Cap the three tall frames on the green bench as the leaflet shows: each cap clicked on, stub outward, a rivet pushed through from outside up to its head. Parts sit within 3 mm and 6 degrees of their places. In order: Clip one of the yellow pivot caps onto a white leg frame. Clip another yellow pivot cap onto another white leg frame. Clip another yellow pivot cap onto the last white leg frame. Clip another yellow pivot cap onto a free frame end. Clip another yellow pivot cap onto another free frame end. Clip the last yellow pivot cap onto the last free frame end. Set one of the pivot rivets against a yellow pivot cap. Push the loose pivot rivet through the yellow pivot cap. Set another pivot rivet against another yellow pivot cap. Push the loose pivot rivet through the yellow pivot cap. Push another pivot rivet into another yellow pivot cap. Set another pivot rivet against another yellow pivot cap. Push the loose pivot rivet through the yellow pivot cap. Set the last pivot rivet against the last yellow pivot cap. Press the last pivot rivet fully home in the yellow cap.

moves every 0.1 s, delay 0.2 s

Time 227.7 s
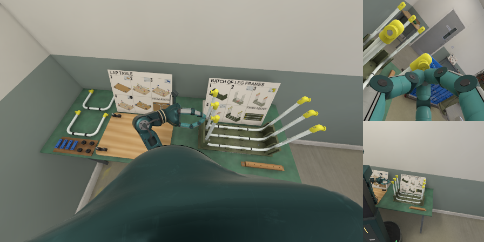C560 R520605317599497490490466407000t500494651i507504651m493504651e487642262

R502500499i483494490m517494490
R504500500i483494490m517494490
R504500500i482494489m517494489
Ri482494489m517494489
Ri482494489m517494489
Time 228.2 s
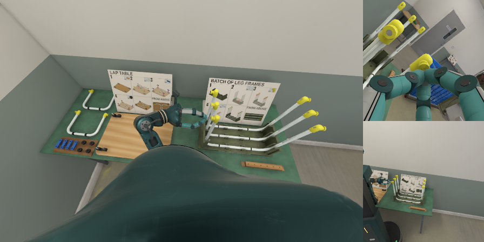C560 R521606317599497490490466407000t500494651i507504651m493504651e488643262

Rt500508496i482494490m517494490
Ri482494490m517494490
R501500499i482494489m517494489
R504500499t500509495i482494489m517494489
R506500499i482494489m517494489
R506500499i482494489m517494490
R506500499i483494489m517494489
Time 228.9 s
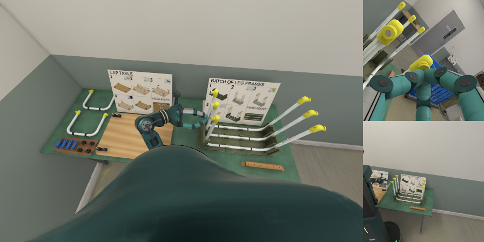C560 R522606317599497490490466407000t500494652i507504652m493504651e488643261

R505500499i483494489m517494489
R504500500i483494489m517494489
Ri483494490m517494490
Ri483494490m517494490
Ri483494490m517494490
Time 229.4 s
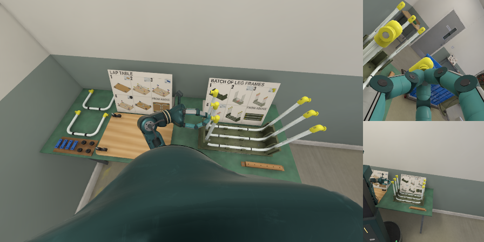C560 R525605316599497490490466407000t500494652i507504651m493504651e489643261

Ri482494489m517494489
Rt500505498i490497495m510497495
Rt500501500i499500500m501500500
Rt500499500i501500500m499500500
Rt500499499i501501499m499501499
Rt500498499i501501499m499501499
Rt500497500i502501500m498501500
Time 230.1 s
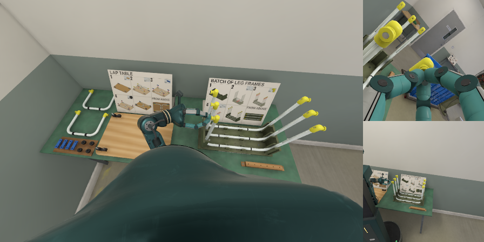C560 R525605316599497490490466407001t500493652i508505652m491505652e489643261

Rt500492500i506503500m494503500
Rm495503501
Rt500495501i504502501m497502501
hold
R498500500
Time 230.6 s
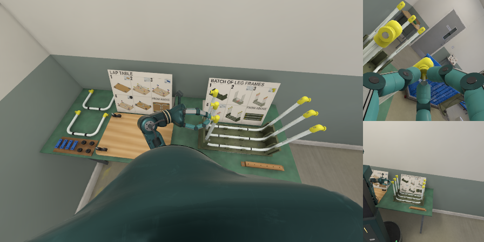C560 R525605316599497490490466407015t500485652i514508652m486508652e489643261

R492500500t500499500
R488500501
R489500501
R492498497
R495495490
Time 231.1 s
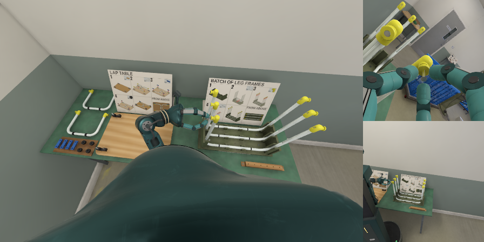C560 R521606317600497490490466407017t500483653i515509653m486508652e488643262

R499494487
R503497491
R506499497
R509500499
R510500499
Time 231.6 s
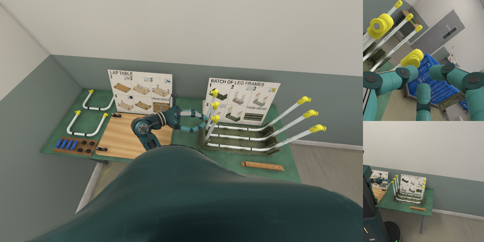C560 R520604313600497490490466407017t500483653i515509653m486508652e488643260

R509500499
R507500499
R505500500
hold
hold
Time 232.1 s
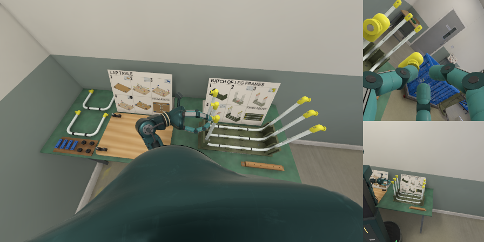C560 R524604312599497490490466407017t500483652i515509653m486508652e490643259

R499500499
R493500500
R486502505
R481505513
R483505515
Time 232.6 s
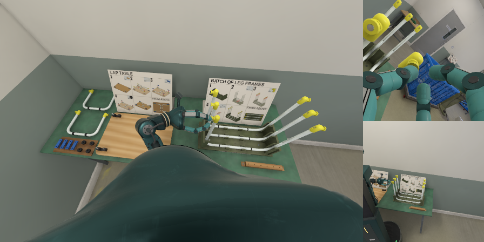C560 R523604313599497490490466407017t500483652i515509653m486508652e488643260

R492503509
hold
hold
R500500499
R497500500t500495500i504503500m495503500
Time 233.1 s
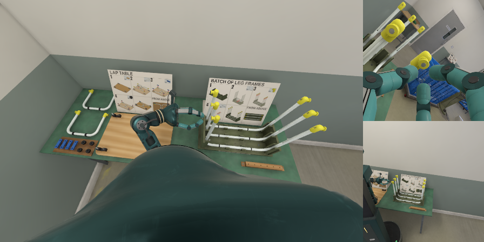C560 R518605317599497490490466407017t500483652i515509653m486508652e486642263

R492500501t500489500i509505500m491505500
R488500500t500485500i513508500m487508500
R485500497t500487500i512507500m488507500
R484500491
R483500484t500497500
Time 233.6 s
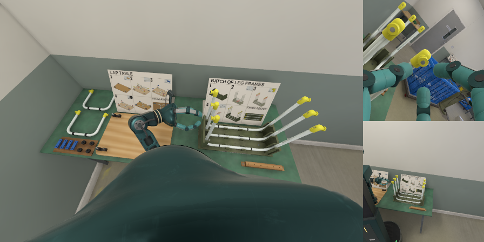C560 R514606317599497490490465407041t500470653i525514653m475514652e484642263

R484500480
R486500481
R489500485
R491500488
R494500492
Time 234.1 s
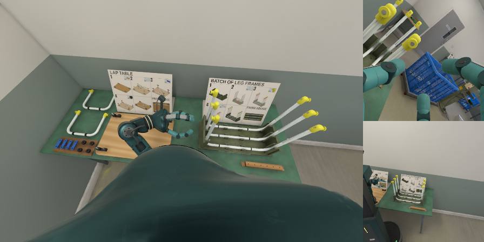C560 R507606309600497491490466407053t500465653i530517653m470517652e483642261

hold
hold
hold
hold
hold
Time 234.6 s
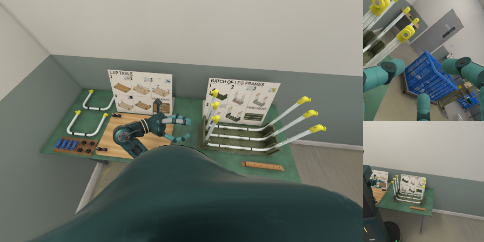C560 R504606306599497490490466407053t500465653i530517653m470518652e483642260

hold
hold
hold
hold
hold
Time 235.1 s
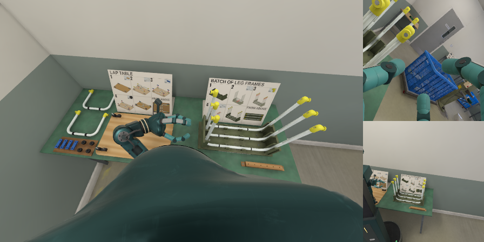C560 R504606306599497490490466407053t500465653i530517653m470518652e483642260

done
